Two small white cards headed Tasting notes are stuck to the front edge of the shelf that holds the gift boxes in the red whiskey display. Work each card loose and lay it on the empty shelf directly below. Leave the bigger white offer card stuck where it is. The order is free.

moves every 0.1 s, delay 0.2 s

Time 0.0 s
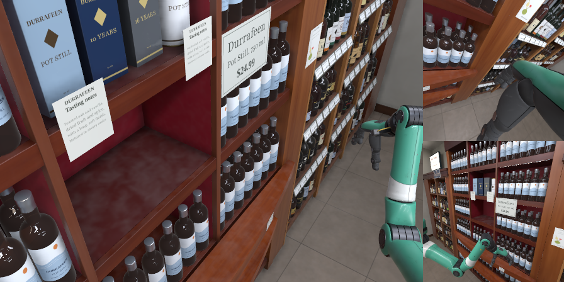C538 R638718510500600500484500599119t521486652i530630654m506630655

hold
R497496499502499501500t500506501i500494501m500494500
R492491498504497502500t500511501i500489501m500488500
R485483496507495503500t500511501i500488501m500488500
R478474493510493504500t500512500i500489500m500488500
R472468488511490506500t500512500i500489500m500488500
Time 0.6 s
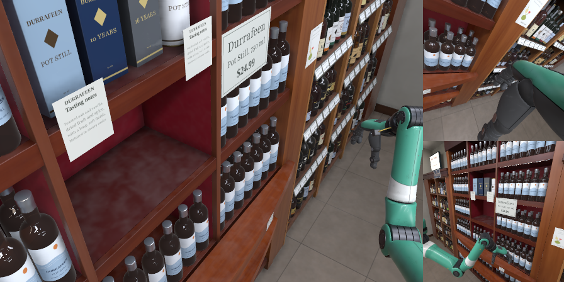C538 R635713510497600506480493598103t521496653i530619655m506620654

R469466485511488507500t500512500i500490500m500488500
R467465485510488507500t500512500i500489500m500488500
R466463486509489507500t500505500i500499500m500499500
R466463487509489506500t501517499i500491499m500496499
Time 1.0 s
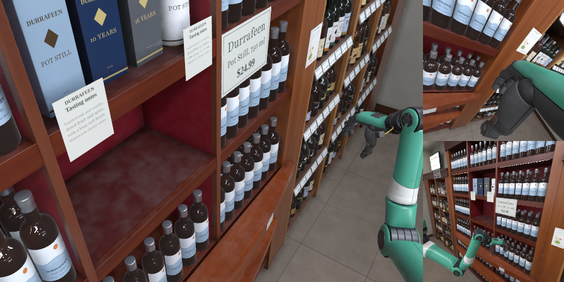C538 R623701505488597520468477592078t521508653i530608655m506607655

R467463488508489506500t500502500i500497500m500497500
R466462488507488505500t500507500i500494500m500495500
R467462488506489505500t499495500i500501500
R466462489506490505500m500499500
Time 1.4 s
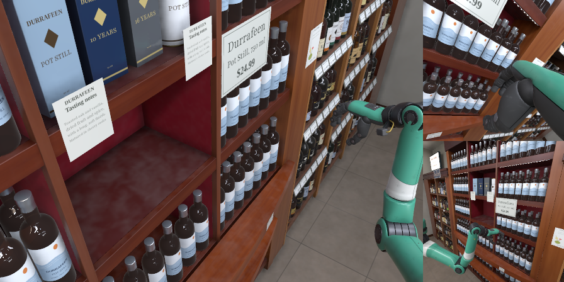C538 R607684500476592529456463582061t522519653i530600655m506602654

R466463489506490504500t500496500i500501500
R466464488506490504500
R466463488506491505500
R467463489506492505500
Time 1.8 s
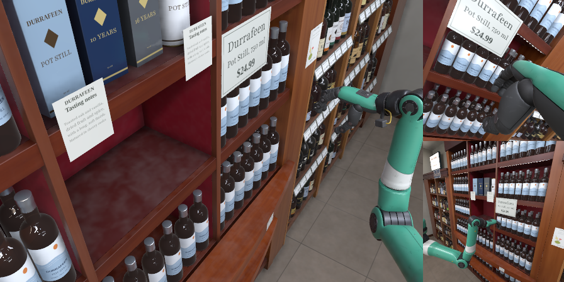C538 R592667495466588533446453570064t521516653i530601655m506600654

R467463489507492505500
R466463489507493504500
R465463488506493504500
R466463488505494504500
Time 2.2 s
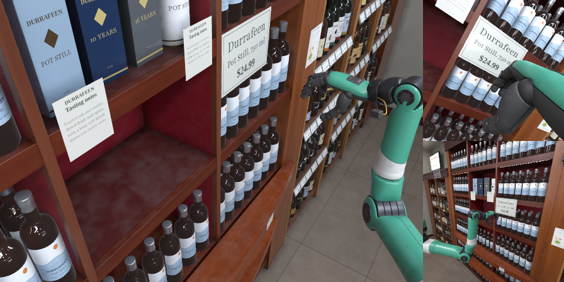C538 R577651490456582537442443558065t521515653i530601655m506600654

R467463489505495504500
R466463489504495503500
R466464489504496502500
R465463489503497502500
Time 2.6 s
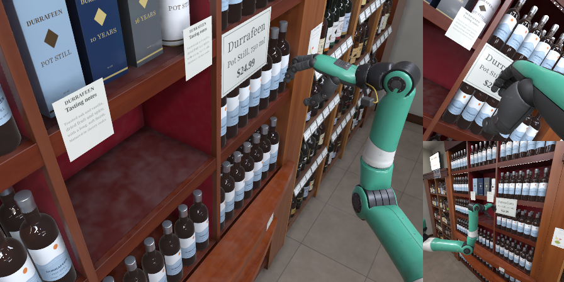C538 R561634485449577538440436548065t521515653i530601655m506600654

R465463488502498502500
R466462488
R465462488501499501500
R465462489
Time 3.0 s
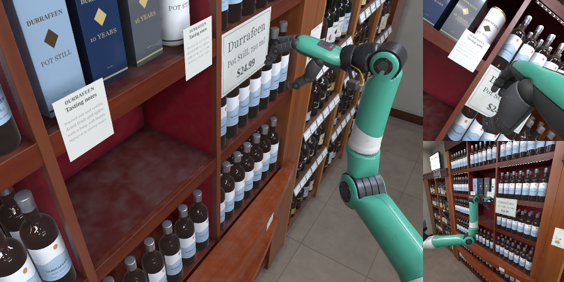C538 R546618480446575538439433544065t521515653i530601655m506600654

R465462489
R465462488
R465462488
R466463489
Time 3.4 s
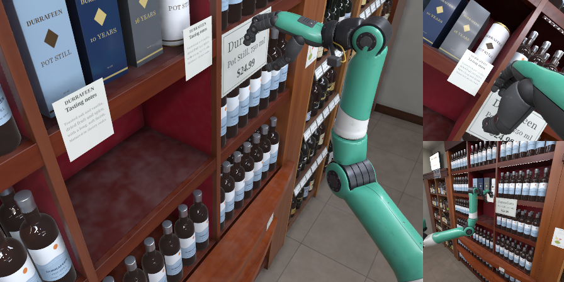C538 R528599474445575538439433543065t521515653i530601655m506600654

R465463489
R466463489
R468464489
R474471492
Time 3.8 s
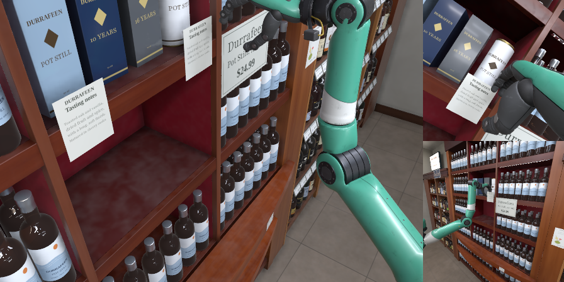C538 R513583469445575537439434543065t521515653i530601655m506600654

R481480495
R490489498
hold
hold
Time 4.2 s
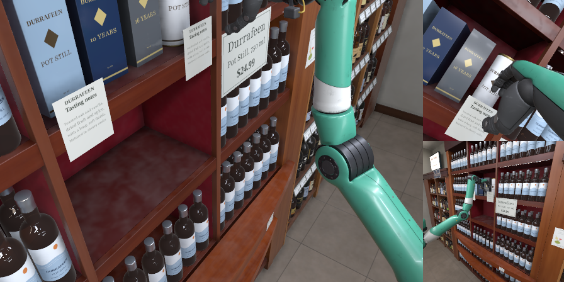C538 R505574466445575538439433543065t521515653i530601655m506600654

R500500501
hold
R498501501t500504500i500497500m500497500
R494506505t500505500i500495500m500495500
R488511510t500505500i500495500
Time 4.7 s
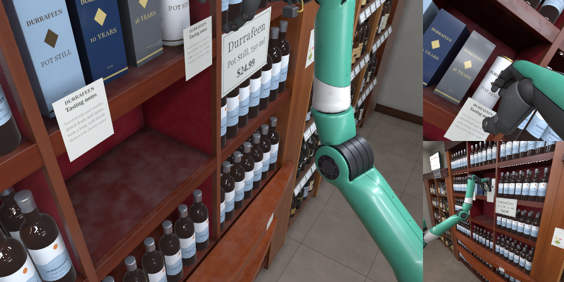C538 R504573466445574538440433543065t521515653i530601655m506600654

R483516514500501500500t500504500i500495500m500495500
R481518515t500504500i500495500m500495500
R484518512i500495500m500495500
R489517509t500504500i500494500m500495500
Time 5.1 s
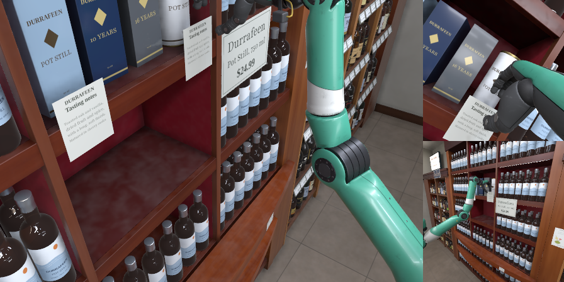C538 R500578470445574539440433543054t522520653i530595655m506595654

R493515505t500504500i500494500m500495500
R495513503t500504500i500494500m500495500
R497507502t500504500i500494500m500495500
Rt500504500i500494500m500495500
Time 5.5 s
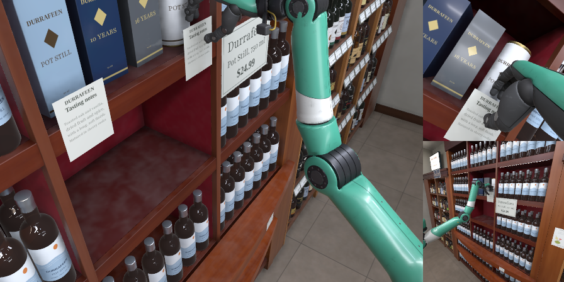C538 R494585474445574539440433543043t522525653i530588655m506589654

Rt500504500i500494500m500495500
Rt499504500i500494500m500495500
Rt499505500i500494500m500495500
Rt500505500i500494500m500495500
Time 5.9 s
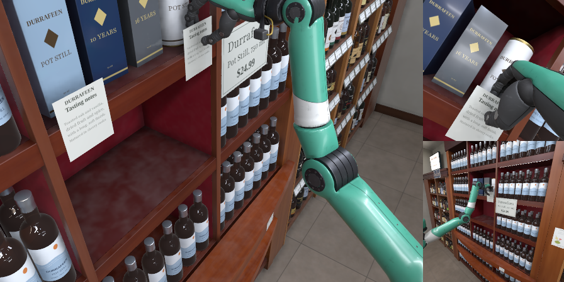C538 R493587475445574539440433543032t522529653i530581655m506583654

Rt500505500i500494500m500495500
Rt500505500i500494500m500495500
Rt500505500i500494500m500495500
Rt500505500i500494500m500495500
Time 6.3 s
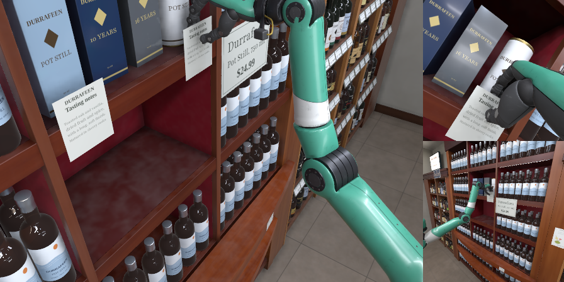C538 R493587475445574539440433543020t521535653i530574655m506577654

R501500499t500505500i500494500m500495500
R502500499t500505500m500495500
R502500499t500505500i500497499m500495500
Rt500506500m500495500
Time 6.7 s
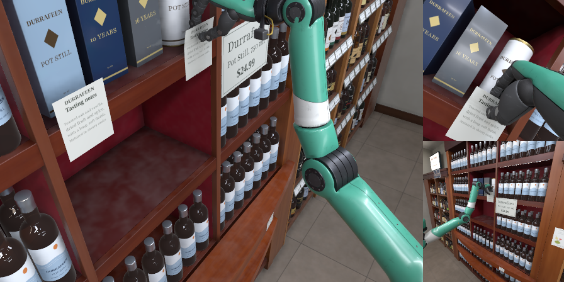C538 R494587475445574539440433543008t522540653i530567655m506571655

R501500499t500503499i500496499m500500499
R502500499t500506498i500494499m500500499
Rt501508497i500492498m500500499
hold
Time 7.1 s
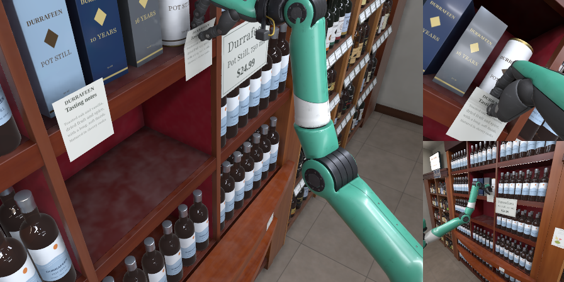C538 R494587474445574539440433543000t522544654i530564655m506565654

Rt501511497i500493498m500497500
hold
R501500499
R504501497i499496498m500500499
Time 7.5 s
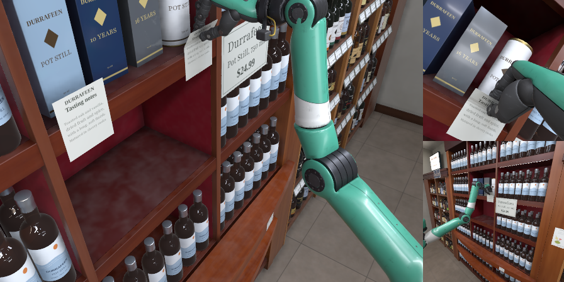C538 R495587474445574539440433543000t522544653i530561655m506565653

R508502494
R511504493
R511505492
R512507491500500500500
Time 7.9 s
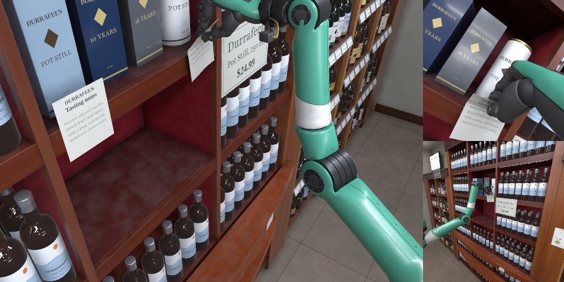C538 R497588473445574539440432543000t521544653i530559653m506565653

R513509491501500501500
R515512491
R515514490501499501500
R512512490501499501500
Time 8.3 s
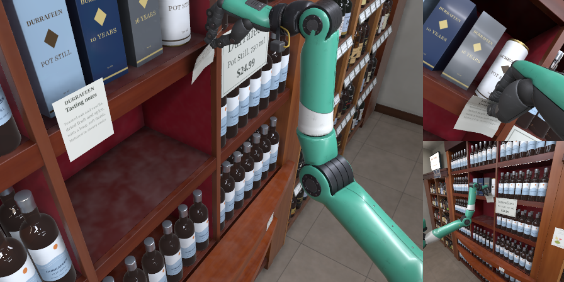C538 R502591469444573540441431542000t521544653i530558653m506565653

R509509493500500501500i500499500m500498499
hold
R502501500
R500500500
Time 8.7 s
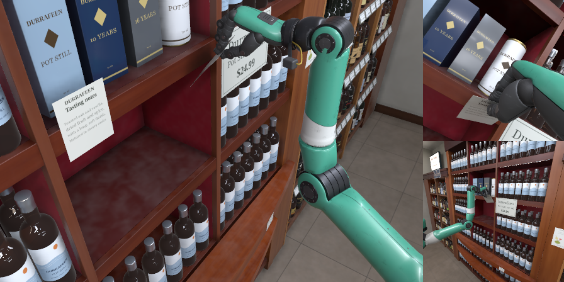C538 R508596465442571541443429541000t521545653i530559654m506565653

Ri500496498
R499502500
R499509500
R498518499501500501500
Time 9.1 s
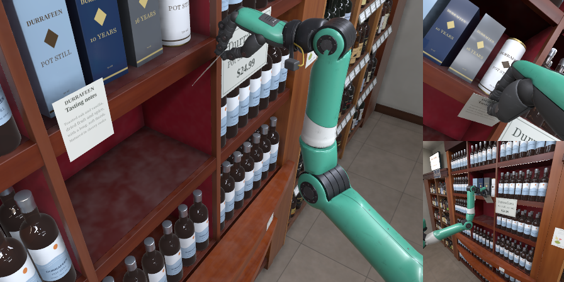C538 R508596465442571541442429541000t521545653i530560654m506565653

R496531498
R494541497501500501500
R492547497501500501500
R491549497501500501500
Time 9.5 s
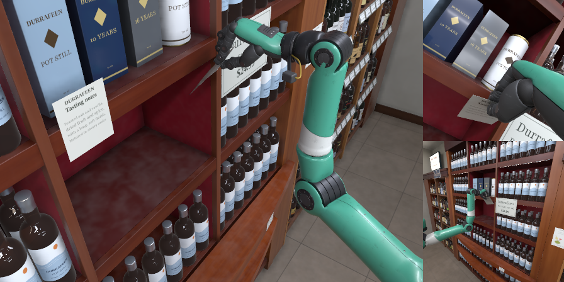C538 R507604464442570542443428541000t521545653i530559654m506565653

R488549499
R484547501500500500500
R479545503t503510497i500499500m500497499
R475543504500499500500
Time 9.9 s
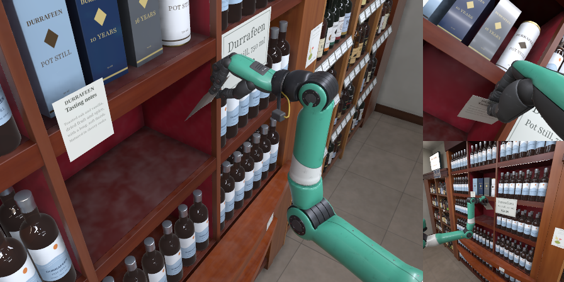C538 R503625463440568543445427539000t521545653i530559654m506565653

R473541506
R471540507i499496499
R471540507
R472540507
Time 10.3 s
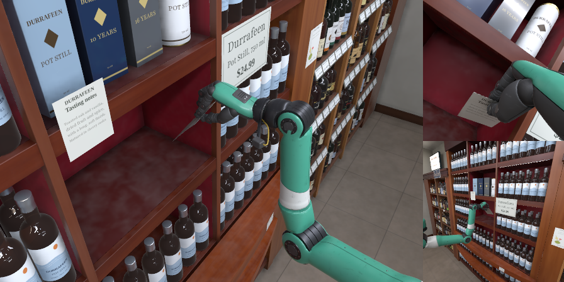C538 R492644465440568543445426539000t522545653i530561654m506564653

R475539506
R479536505
R486532504499500500500
R492527502499500499500
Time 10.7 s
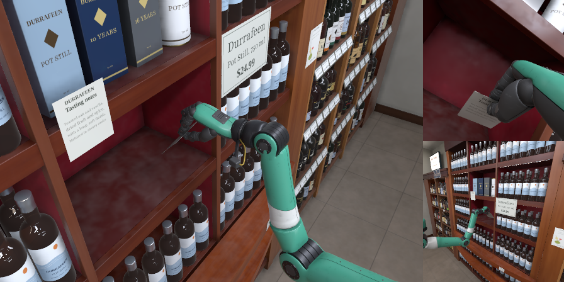C538 R480662468440568542444427539000t522546653i529561654m506564653

R495526501
R496527501499500499500
R498526501499500499500
R499525501499500499500
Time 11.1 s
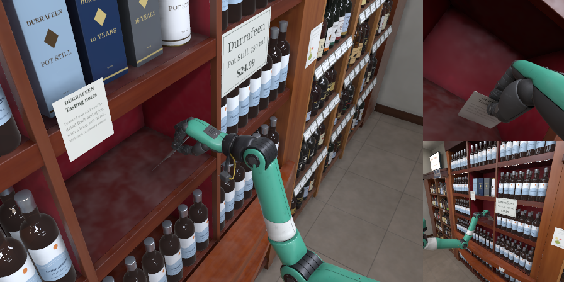C538 R475676469441569542444428540000t522546653i529561654m506564653

R499522501499500499500
R499517501
R499509500500500499500
hold
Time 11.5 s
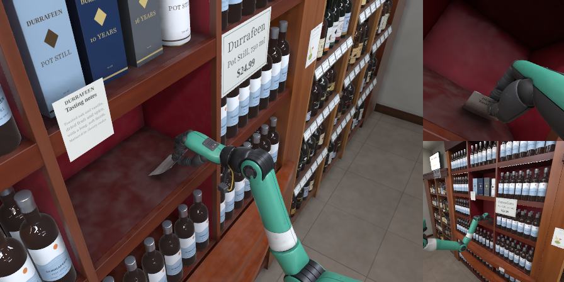C538 R475686470442570541443429541000t522546653i529561654m506564653

hold
hold
hold
R504503497499500499500t501506498i500496498m500499499
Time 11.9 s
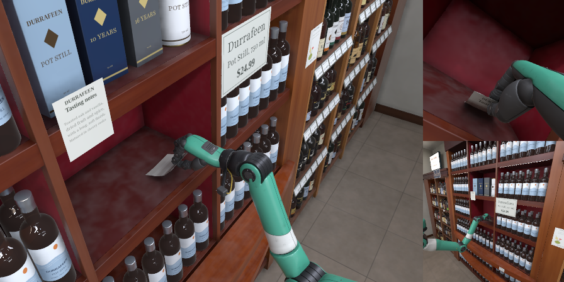C538 R474688470442571541442429541000t522546653i529561654m506564653

R508507494498500498500t500502500i500499500m500499500
R510508492498500498500t500499500i500501500m500501500
R510509492499500498500t500498500i500501500m500502500
R510509491499500497500t500498500i500502500m500503500
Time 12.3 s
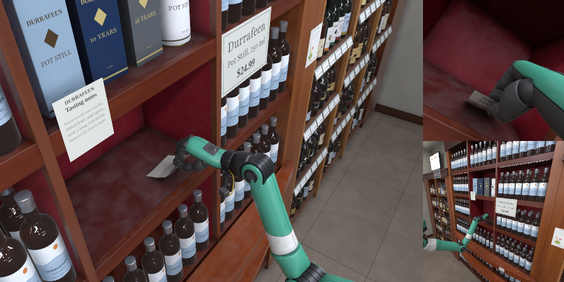C538 R477690468444572540441431542000t521545653i530562655m506564653

R510509491498500497500t500497500i500503500m500503500
R509509492498500498500t500494500i500512501m500507500
R509511493498500498500t500489500i500514498m500513501
R508515494t500485500i499524499m500517501
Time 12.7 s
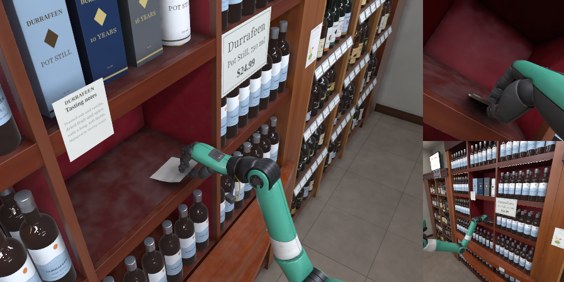C538 R481694465446575539439433543002t521543653i530564655m506567653

R506520495499500499500t500483500i499527497m500518501
R500522499498500500500t500482500i500534496m500519500
R496520502496500502500t500481500i500532495m500519500
R495516503494500504500t500481500i500529495m500519500
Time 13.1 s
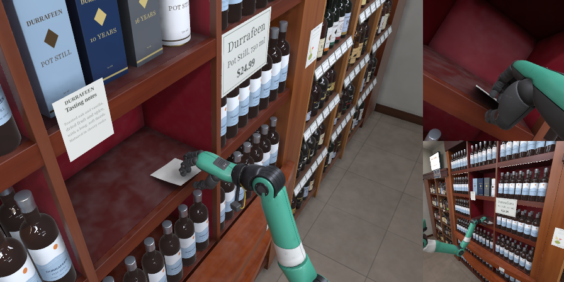C538 R484700462447576537438435544037t521528653i529587653m506584654

R496511502493500505500t500482500i500525497m500521500
R496507501490500507500t500489500i501514500m501518500
R497504500489500508500t500496499i501494505m501514499
R499502500491500507500t500501500i501484507
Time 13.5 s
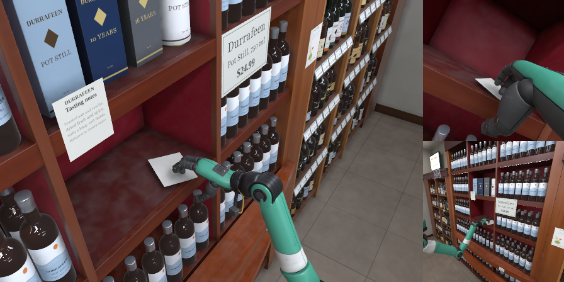C538 R482708462443576531441436550091t521506653i529625648m505609654

R499501499493500505500i500484505m500502499
Rm500499500
R500500500m500497501
Rm500496501
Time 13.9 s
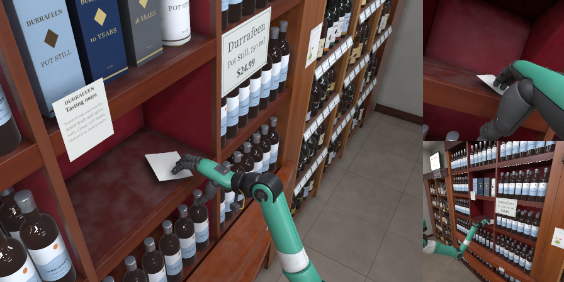C538 R481709462436574520448438559097t521502653i530617654m506622653

Rm499495501
Rm499495500
Rm499496500
Rm500497500
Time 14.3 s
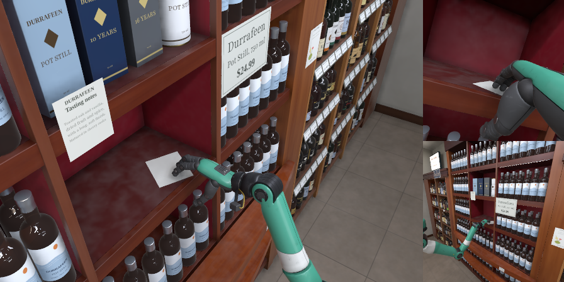C538 R481709462436574520448438559093t521502653i530614654m506618654

Rm500497500
R500497500
R500493500
R500491499
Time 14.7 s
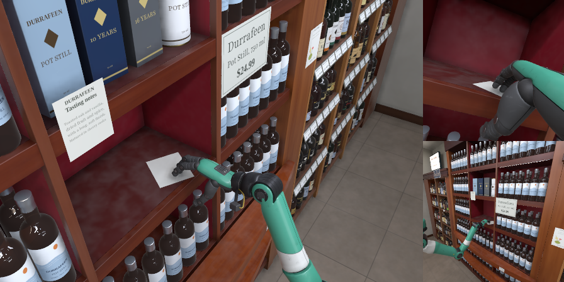C538 R481709462436574520448438559092t521502653i530614654m505615654

R500492500m500501500
R500495500
hold
hold
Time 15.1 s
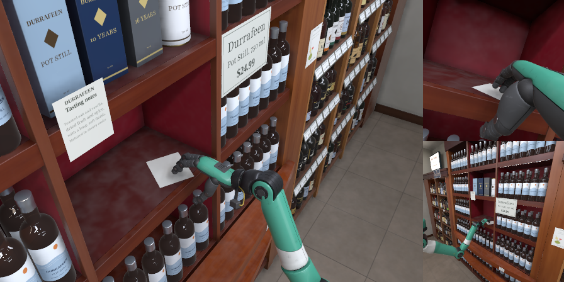C538 R481706462436574520448438559091t521502653i530614654m505613654

R500491500t500502500i500496500m500497500
R500480500t500507500i500490500m500491500
R498468499t500511500i500488500m500488500
R494461497501500500500t500511500i500494500m500495500
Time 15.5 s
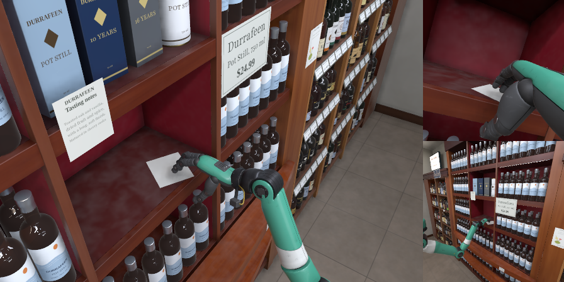C538 R481703462435574520448438559088t521503653i530612654m505612654

R484460490504500498500t500503500i500495500m500495500
R474462484506500497500t500502500
R466465480507500496500t500499500m500499500
R464467478508501496500t500505500i500496500m500499500
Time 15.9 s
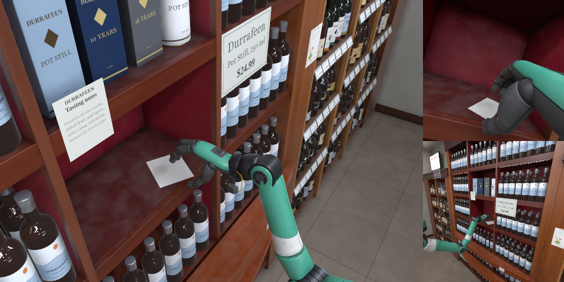C538 R476687459437574523447437557069t521513653i530602654m505603654

R463468476509501496500t500502500i500500501
R464468474508500497500t500503500i500498500m500498500
R469467471507500497500t500500499i500502500m500499500
R475466467507500497500
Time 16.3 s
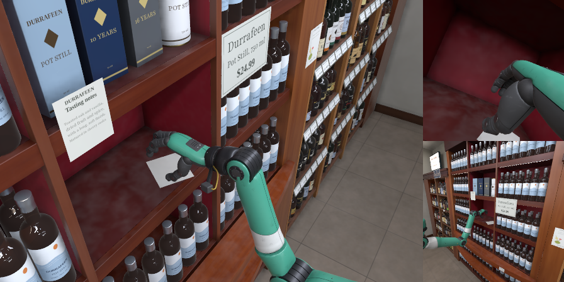C538 R462674451441575530443435550064t521515653i530599654m505602654

R483466462506500498500t500499500
R491469458504500499500
R500470456
R505472455
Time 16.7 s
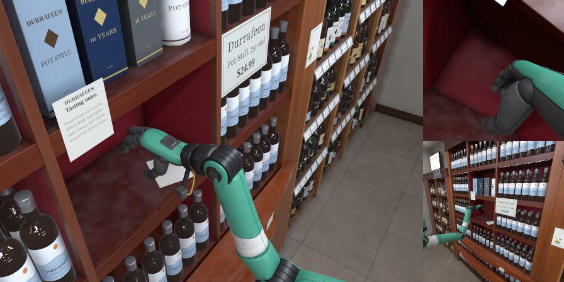C538 R451660437445574538440433544065t521515653i530601654m505601654

R508473455
R509473455
R509472456
R508470457
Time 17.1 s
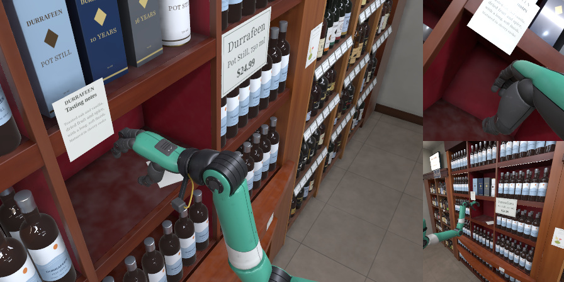C538 R452647417445574539440432543065t521515653i530601654m505601654

R506465462
R505459469
R501453479
R498449488
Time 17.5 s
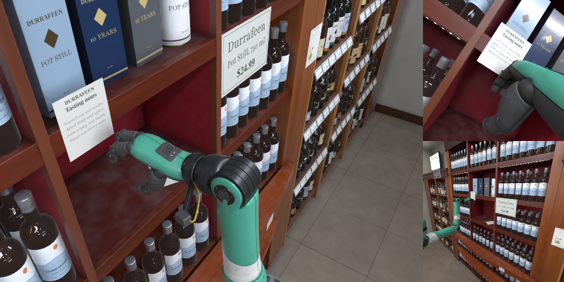C538 R456633399445574539440432543065t521515653i530601654m505601654

R497447495
R496447498
R496446499
R495447500
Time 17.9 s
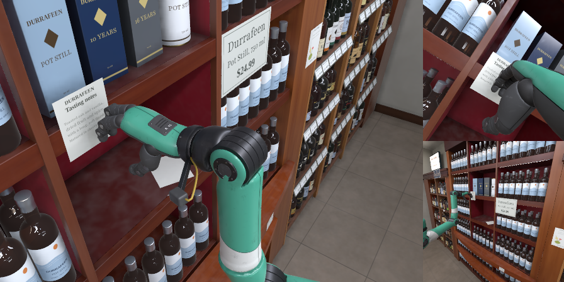C538 R456612392445574539440433543065t521515653i530601654m505601654

R496449500
R496453500
R497464500
R497476500
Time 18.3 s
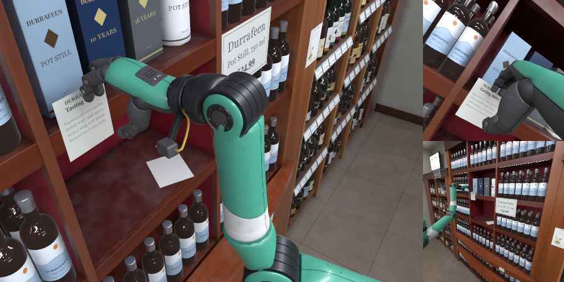C538 R454589392446575539439434543065t521515653i530601654m505601654

R498489500
R499497500501500501500
hold
hold
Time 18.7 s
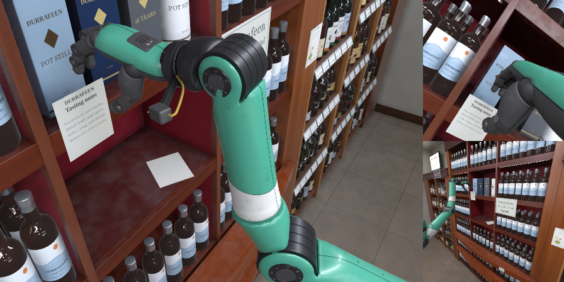C538 R453577392445574539439433543065t521515653i530601654m505601654

R494504506t500503500i500497500m500497500
R486508511t500505500i500495500m500495500
R479513516t500505500i500495500
R477515516t500505500i500495500m500495500
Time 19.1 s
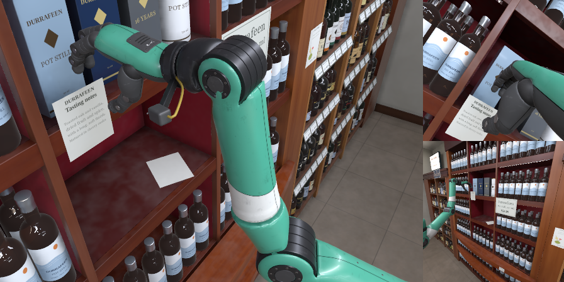C538 R452578392445574539440433543065t521515653i530600654m505600654

R481516513t500504500i500495500m500495500
R486517510500501500500t500504500i500495500m500495500
R492515507t500504500i500495500m500495500
R495514504t500504500i500495500m500495500
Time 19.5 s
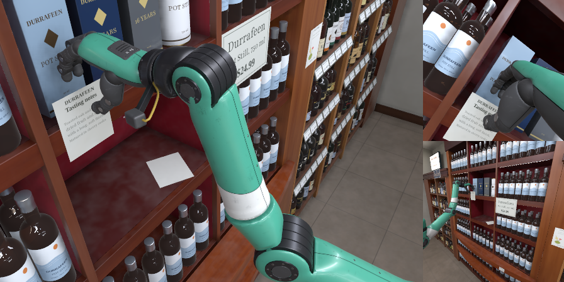C538 R443585399445574539440433543052t521521653i530594655m506594654

R497509502t500504500i500495500m500495500
Rt500504500i500495500m500495500
Rt500504500i500495500m500495500
Rt500505500i500495500m500495500
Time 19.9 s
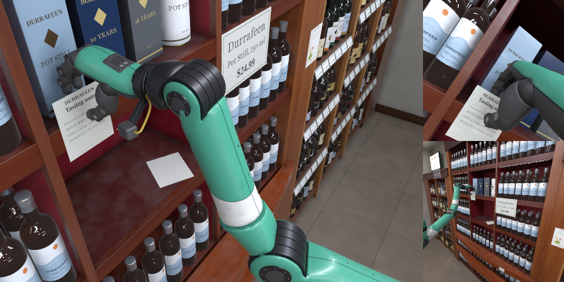C538 R440590401446574540440433543042t522525653i530588654m506588654

Rt500505500i500495500m500495500
Rt500505500i500495500m500495500
Rt500505500i500495500m500495500
Rt500505500i500495500m500495500
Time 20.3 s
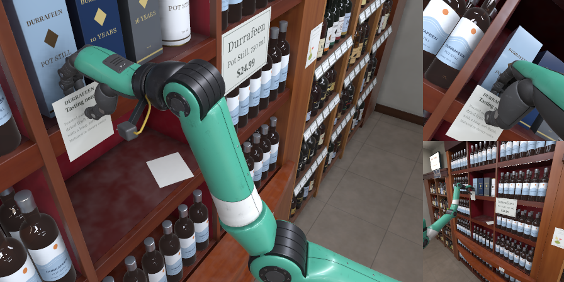C538 R440590401446574540440433544029t522531653i530581655m506581654

Rt500505500i500495500m500495500
Rt499505500i500495500m500495500
R501499499t499505500i500495500m500495500
Rt500505500i500495500m500495500
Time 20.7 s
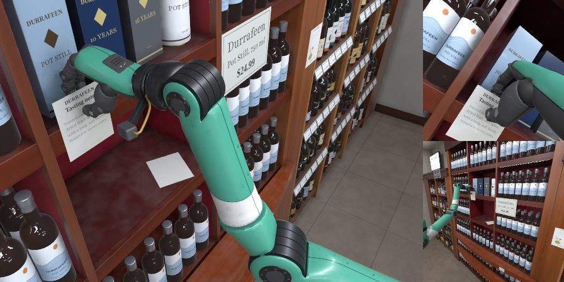C538 R440590401446574540440433544017t522537654i530575655m506575655

R502500499t500506500i500495500m500495500
R502500499t500506500i500495500m500495500
Rt500506500i500495500m500495500
R501500499t500506500i500496500
